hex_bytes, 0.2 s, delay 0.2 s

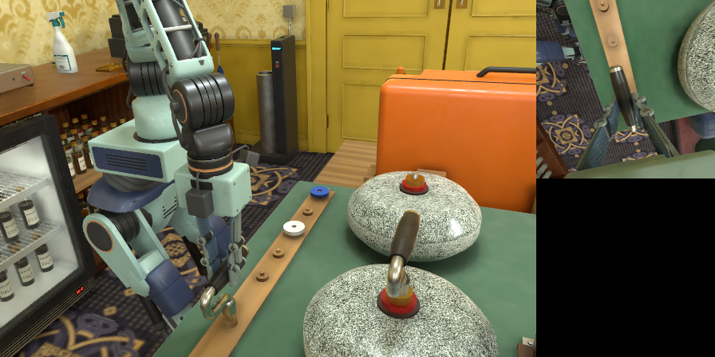R -97 446 589, 0 100 1, 92 0 -40, 26. Base. Camera 1325, -3 44 90, 100 6 0

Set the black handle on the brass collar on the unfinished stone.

87685B5C27FB7FE797EC4800800800
